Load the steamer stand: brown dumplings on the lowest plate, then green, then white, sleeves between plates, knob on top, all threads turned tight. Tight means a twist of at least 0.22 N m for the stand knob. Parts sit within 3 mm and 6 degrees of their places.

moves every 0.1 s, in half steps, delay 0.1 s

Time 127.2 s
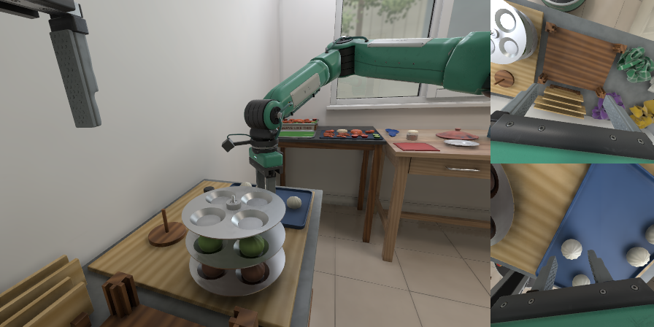C518 R511568386499600500468500595052e579479440 L462504284500600500473500404110e507464203

hold
hold
R502520499
R502540499
R502544499
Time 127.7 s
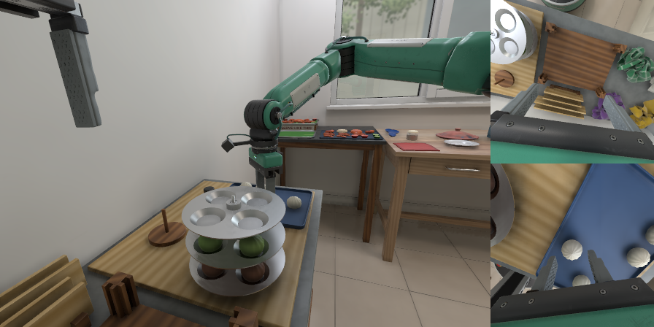C518 R511571386500600500468500595052e578481440 L462504284500600500473500404110e507464203

R502532499
R502516499
hold
hold
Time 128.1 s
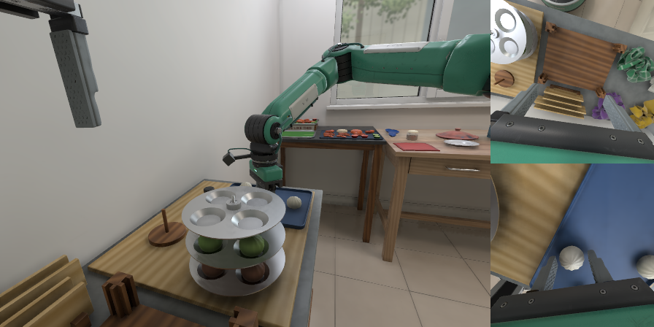C518 R510577386500600500468500595052e577483440 L462504284500600500473500404110e507464203

R502498499500500500483
hold
hold
hold
